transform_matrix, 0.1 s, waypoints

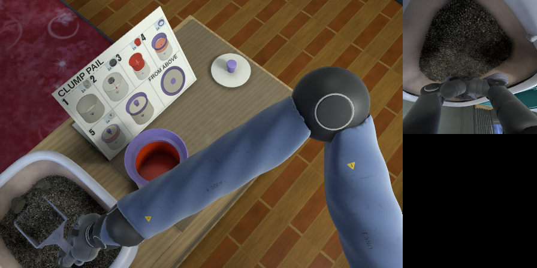R 769 146 146, 39 43 -81, -70 72 5, 0, tips 0 -4 166, 15 -28 117, -15 31 178. Base. Camera 444 -28 1173, 30 -26 -92, -65 -76 0
matrix: -0.603 -0.697 0.389 0.769 -0.547 0.716 0.434 0.146 -0.581 0.049 -0.813 0.146; gripper: 0.000; thumb: 0.000 -0.004 0.166; index: 0.015 -0.028 0.117; middle: -0.015 0.031 0.178
base: 0.000 0.000 0.000

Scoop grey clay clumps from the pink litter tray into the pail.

matrix: -0.609 -0.694 0.385 0.764 -0.544 0.718 0.434 0.164 -0.578 0.055 -0.815 0.146; thumb: 0.000 0.003 0.162; index: 0.015 -0.028 0.116; middle: -0.015 0.014 0.173
base: 0.000 0.001 0.000
